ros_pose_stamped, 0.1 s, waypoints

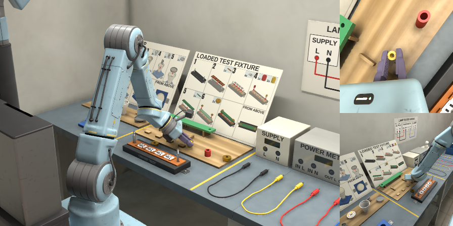R 521 36 28, 49 -54 -68, -74 -68 0, 16. Camera -598 -945 736, 67 65 -37, 69 -72 -1
pose: {position: {x: 0.5209, y: 0.0364, z: 0.0283}, orientation: {x: 0.839, y: -0.368, z: 0.366, w: 0.161}}
gripper: {position: 0.0159}

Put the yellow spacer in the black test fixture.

pose: {position: {x: 0.5202, y: 0.0365, z: 0.0397}, orientation: {x: 0.840, y: -0.368, z: 0.366, w: 0.160}}
gripper: {position: 0.0093}
